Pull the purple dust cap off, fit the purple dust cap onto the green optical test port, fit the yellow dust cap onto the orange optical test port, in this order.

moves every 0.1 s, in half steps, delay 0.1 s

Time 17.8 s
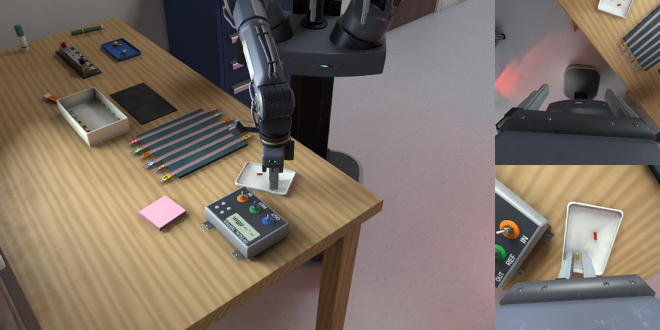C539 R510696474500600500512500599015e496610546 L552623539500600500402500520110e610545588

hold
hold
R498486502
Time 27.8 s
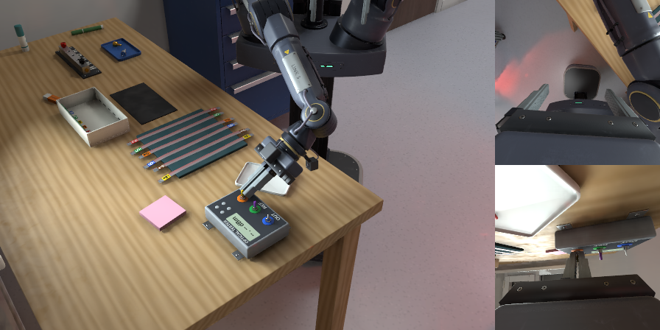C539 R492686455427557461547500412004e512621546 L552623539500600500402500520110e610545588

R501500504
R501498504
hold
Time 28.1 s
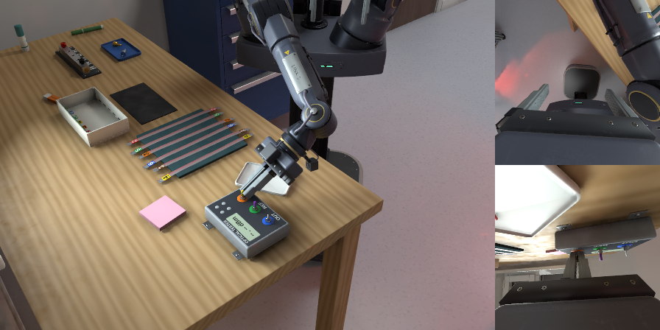C539 R492686455428557461547500412004e512621546 L552623539500600500402500520110e610546588

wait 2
R499500504500500500516
hold
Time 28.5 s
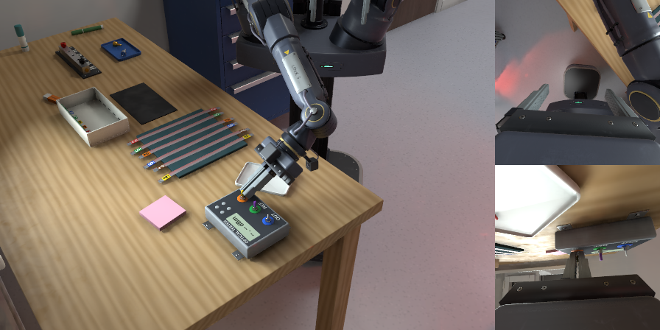C539 R492686455428557461547500412004e512620546 L552623539500600500402500520110e610545588

hold
hold
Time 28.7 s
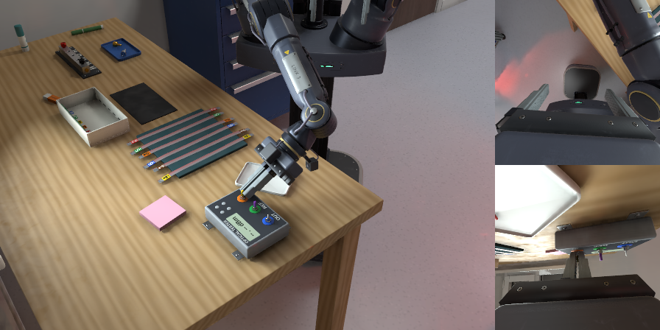C539 R492686455428557461547500412004e512620546 L552623539500600500402500520110e610545588

hold
hold
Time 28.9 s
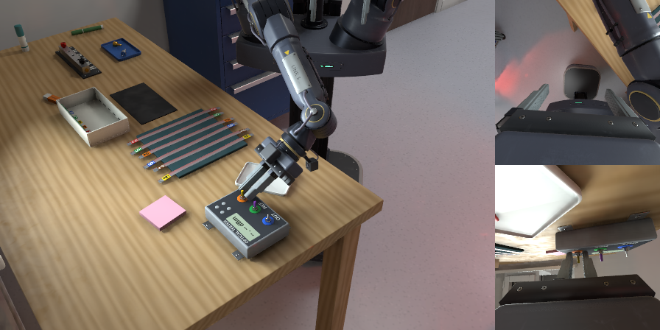C539 R492686455428557461547500412020e512621546 L552623539500600500402500520110e610546588

R500496502
hold
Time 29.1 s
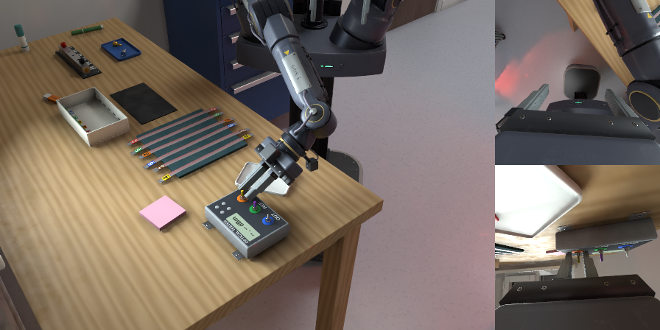C539 R492686455428557462547500412020e512621546 L552623539500600500402500520110e610545588

hold
hold
R498486502
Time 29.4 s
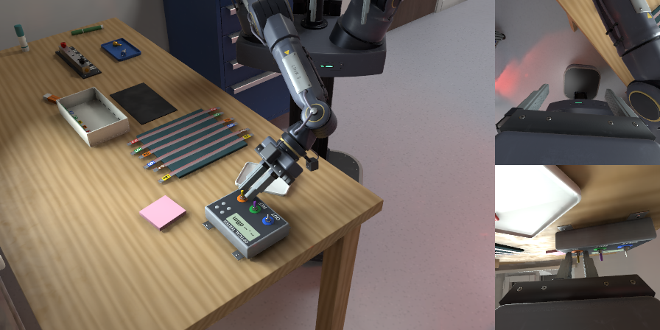C539 R492686455428557462547500412020e512621546 L552623539500600500402500520110e610545588

R500470502
R509446507
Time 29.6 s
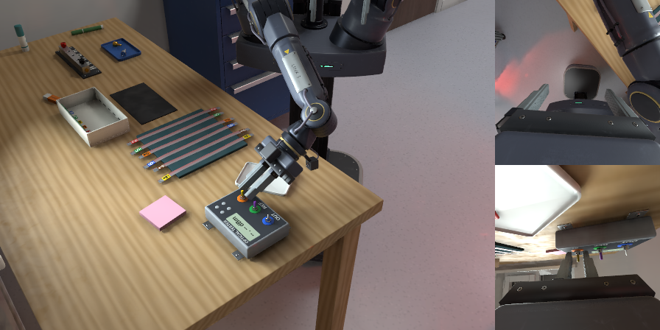C539 R492683455428557461547500412020e512618546 L552623539500600500402500520110e610545588

R520432515
R540426524e504440512
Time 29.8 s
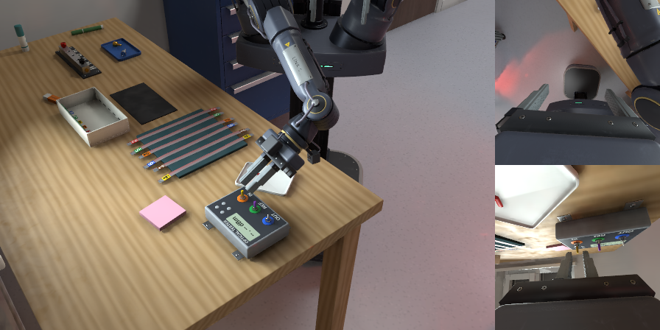C539 R493679455428557461547500412020e512616546 L552623539500600500402500520110e610546588

R555436532
R555452532
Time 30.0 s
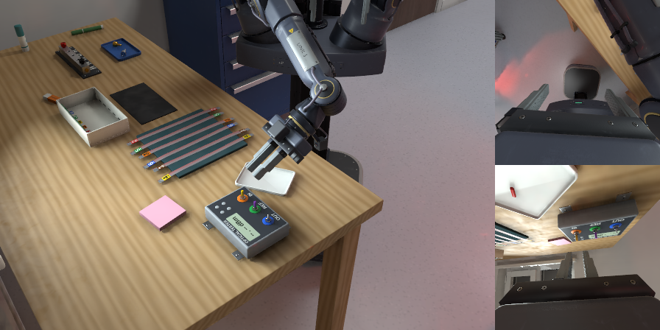C539 R500670459428557461547500412020e513606548 L552623539500600500402500520110e610545588

R547464529
R532478522
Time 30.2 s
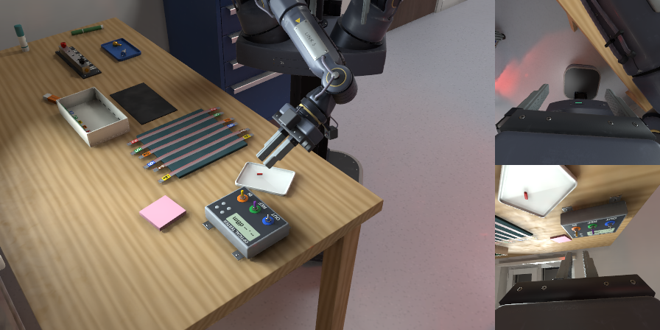C539 R505666462428557461547500412020e515603550 L552623539500600500402500520110e610545588

R520486513
R509492507
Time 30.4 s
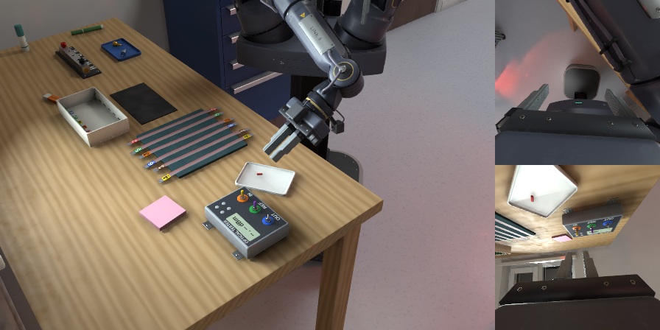C539 R507665463428557461547500412020e516602550 L552623539500600500402500520110e610545588

hold
hold
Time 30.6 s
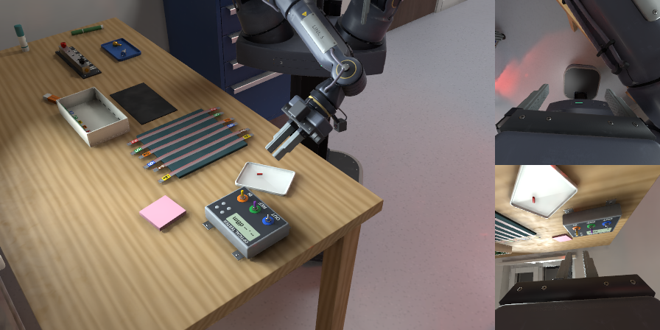C539 R508664463428557462547500412020e516601550 L552623539500600500402500520110e610545588

hold
hold
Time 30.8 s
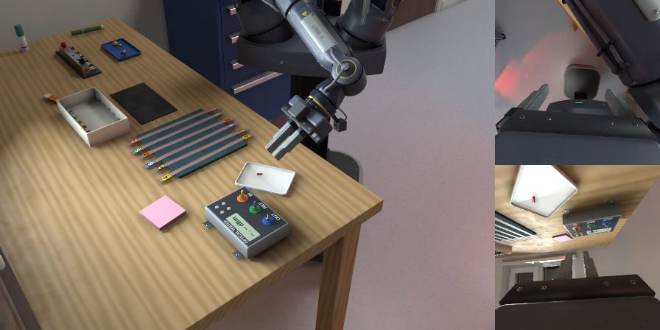C539 R508664463428557462547500412020e516601550 L552623539500600500402500520110e610545588

hold
hold
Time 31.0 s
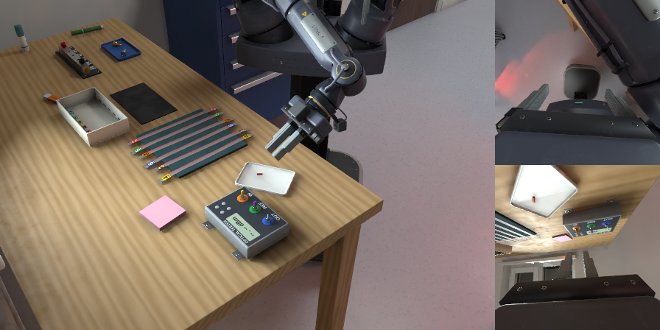C539 R508664463428557462547500412020e516601550 L552623539500600500402500520110e610545588

hold
hold
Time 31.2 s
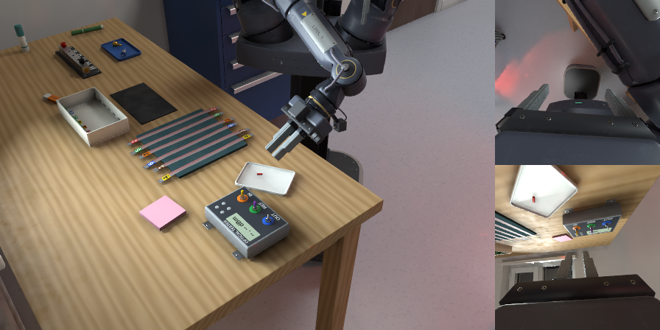C539 R508664463428557462547500412020e516601550 L552623539500600500402500520110e610545588

hold
hold
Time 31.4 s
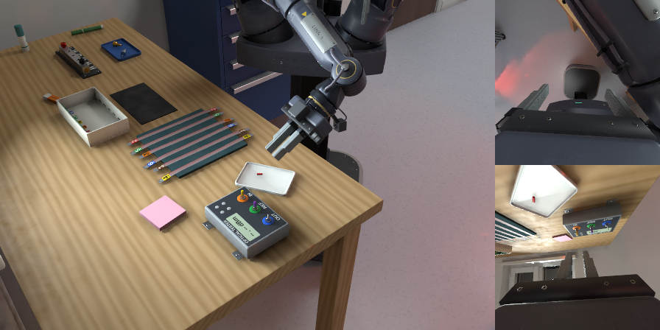C539 R508664463428557462547500412020e516601550 L552623539500600500402500520110e610545588

done
